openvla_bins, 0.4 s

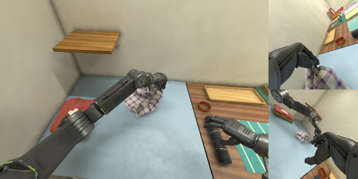R 285 159 437, -25 39 89, -54 -82 21, 50, tips 13 8 105, 18 70 106, 3 71 106, -10 71 102, -23 72 91. L 158 -16 652, 37 47 80, -78 62 0, 0, tips 11 -36 104, 18 -33 102, 5 -44 107, -8 -36 47, -18 -35 42. Base. Camera 606, 0 -70 -72

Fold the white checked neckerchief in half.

128 128 128 128 128 128 158 128 128 128 128 128 128 128 128 128 128 128 128 128 128 128 147 129 117 131 129 123 0 128 128 128 128 128 128 128 128 128 128 128 128 128 128 128 128 128 128
